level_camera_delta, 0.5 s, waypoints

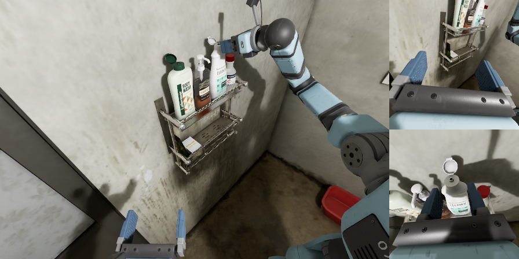R 106 217 641, -65 32 69, 72 0 69, 49. L -109 383 133, 2 0 100, 100 0 -2, 94. Camera 1867, -5 69 72, 100 8 0

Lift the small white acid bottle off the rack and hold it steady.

R577560527498501498500 L501599508500500500500
